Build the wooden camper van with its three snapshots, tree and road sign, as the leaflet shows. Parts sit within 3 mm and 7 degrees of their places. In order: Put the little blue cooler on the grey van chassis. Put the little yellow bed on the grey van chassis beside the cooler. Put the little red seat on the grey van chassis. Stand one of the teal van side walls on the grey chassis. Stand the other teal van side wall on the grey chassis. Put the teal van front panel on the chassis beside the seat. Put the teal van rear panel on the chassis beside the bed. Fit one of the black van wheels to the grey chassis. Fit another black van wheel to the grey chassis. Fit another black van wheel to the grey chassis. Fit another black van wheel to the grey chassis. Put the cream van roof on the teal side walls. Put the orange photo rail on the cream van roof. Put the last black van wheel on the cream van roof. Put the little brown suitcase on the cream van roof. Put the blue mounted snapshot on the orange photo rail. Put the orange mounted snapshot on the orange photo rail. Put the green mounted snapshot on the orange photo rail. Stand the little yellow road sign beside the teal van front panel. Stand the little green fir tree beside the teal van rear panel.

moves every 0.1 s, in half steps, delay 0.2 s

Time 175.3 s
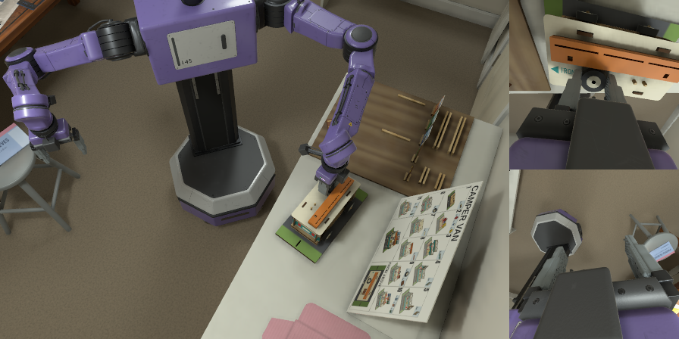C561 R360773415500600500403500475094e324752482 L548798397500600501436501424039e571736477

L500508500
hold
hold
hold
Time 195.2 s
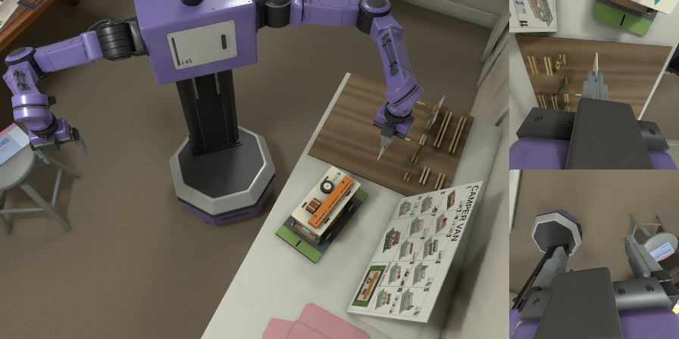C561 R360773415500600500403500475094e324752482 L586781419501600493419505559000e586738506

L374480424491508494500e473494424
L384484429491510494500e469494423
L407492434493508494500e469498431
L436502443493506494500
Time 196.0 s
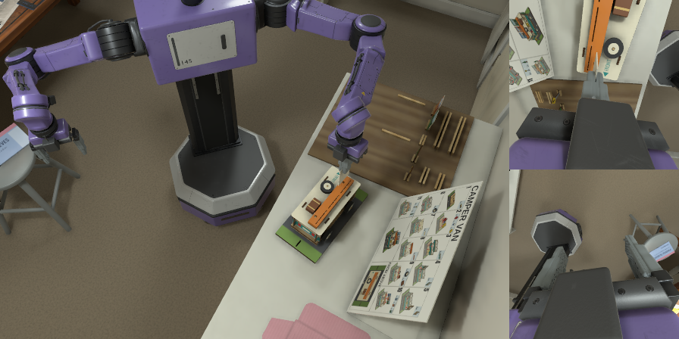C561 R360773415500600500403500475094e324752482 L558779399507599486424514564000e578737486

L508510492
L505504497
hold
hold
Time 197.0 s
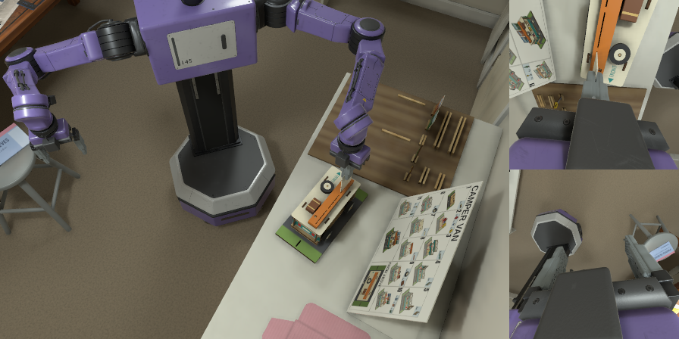C561 R360773415500600500403500475094e324752482 L560782397506599485424514564000e577738485

L502506500
L500504502
hold
L499502504
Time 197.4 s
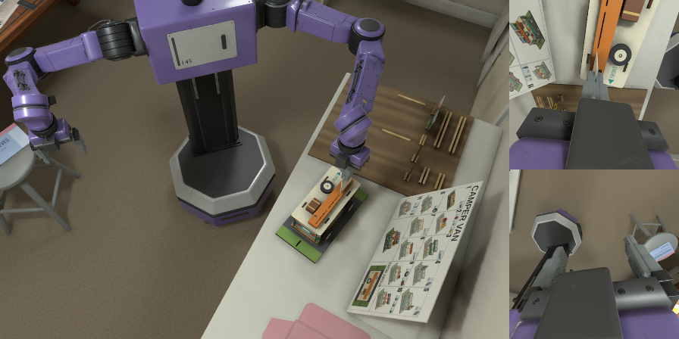C561 R360773415500600500403500475094e324752482 L560783397506599485424514564000e577738486

L499500504501500502500
L501502502505500505500
L506502499511500507500
L507504496517500508500
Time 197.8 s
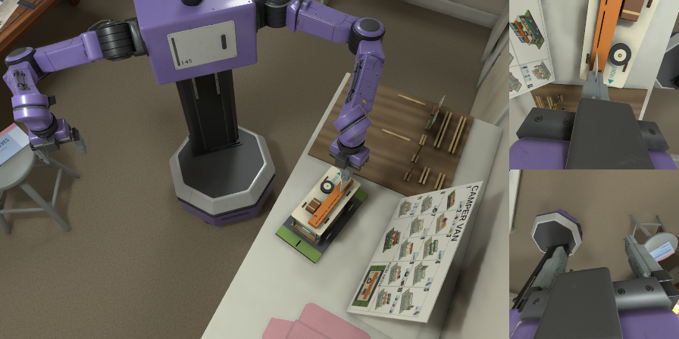C561 R360773415500600500403500475094e324752482 L560784397506599486424514564000e578738486

L506504491520500509500
L504506491519500507500
L502508492516500504500
L501510494
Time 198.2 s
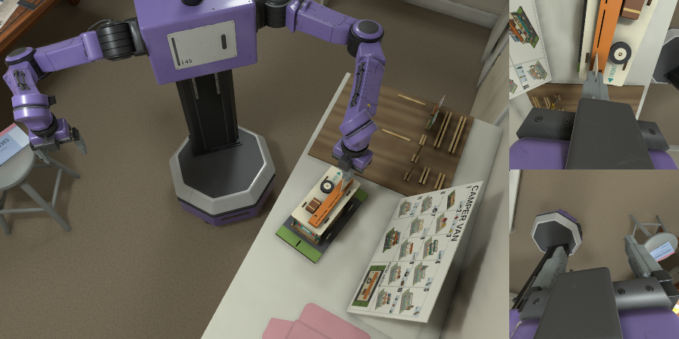C561 R360773415500600500403500475094e324752482 L561784397501600494424505565000e575737481

L501512496
L499510498
hold
hold
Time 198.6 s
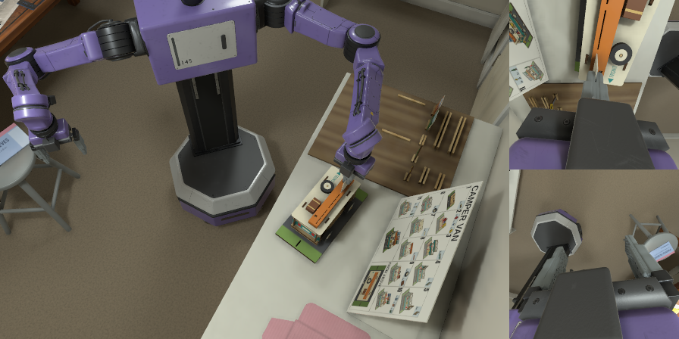C561 R360773415500600500403500475094e324752482 L561786396500600500424500565000e573737479

hold
L500502500500500500514
hold
hold
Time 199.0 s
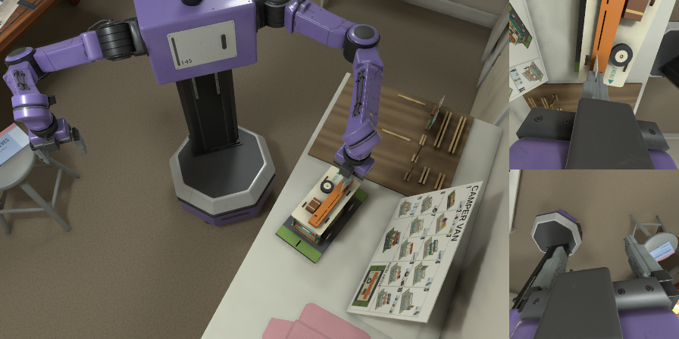C561 R360773415500600500403500475094e324752482 L561786396501600500424501565000e573737479

L500500500
L500496500
L500490500
L502480500e500500500
L500466500
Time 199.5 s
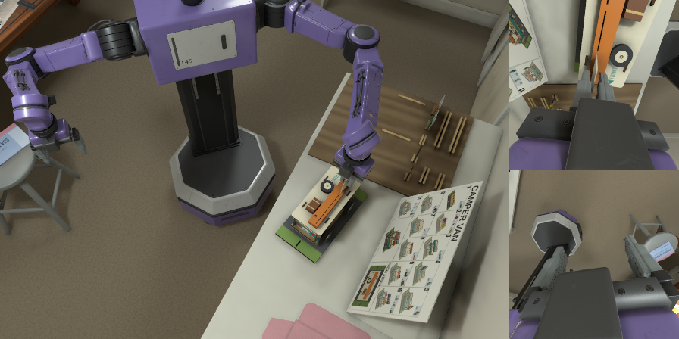C561 R360773415500600500403500475094e324752482 L561787396500600500424500565015e573737478

L500456502
L500450500
L500454500
L500464500
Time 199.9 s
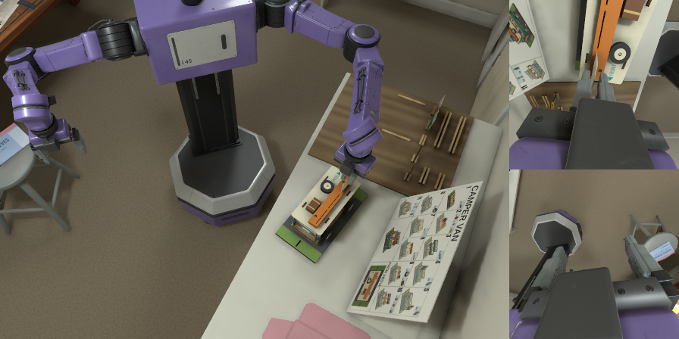C561 R360773415500600500403500475094e324752482 L561781396500600500424501565015e573736478

L500476500
hold
hold
hold
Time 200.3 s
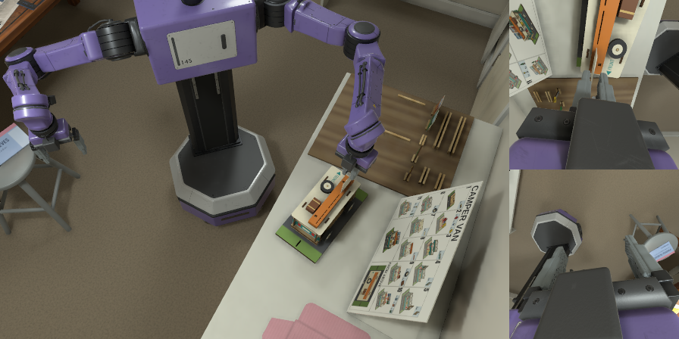C561 R360773415500600500403500475094e324752483 L561776396500600500424500565015e572733478

L500498500
hold
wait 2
B503500501
B513500504
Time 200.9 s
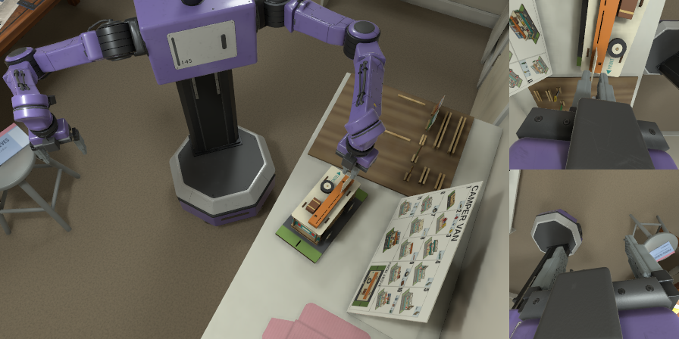C561 R360773415500600500403500475094e324752483 L561775396500600500424500565015e572733478

B527500508
R501502494 B542500512
L503508488 B553501515
B560501517
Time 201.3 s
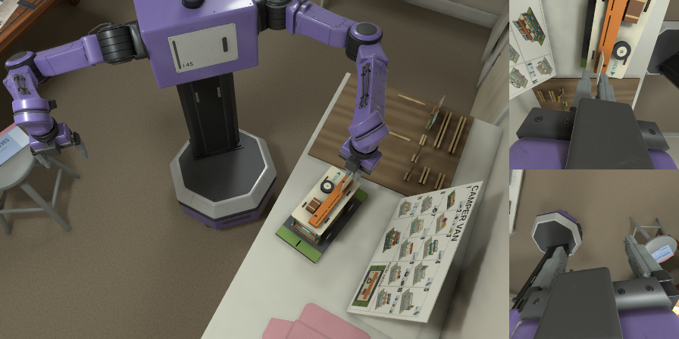C561 R363772408500600499404500474094e326752477 L564774391501600499423501564015e574733474

B564501517
B563501516
B559501516
B550501513
